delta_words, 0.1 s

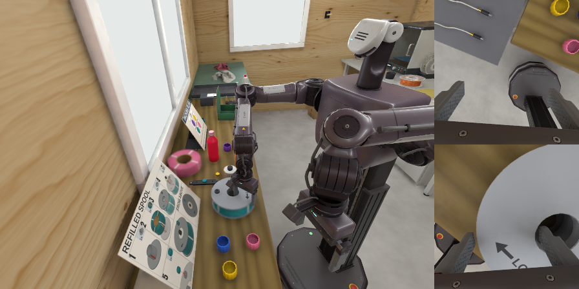R 71 749 698, 1 100 0, -77 0 64, 85. L 194 482 306, 0 100 0, -30 0 95, 110. Base. Camera 1675, -4 55 84, 100 7 0

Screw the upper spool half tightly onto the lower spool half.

R right 1 tipaway 0 open 5 L right 0 B500500500
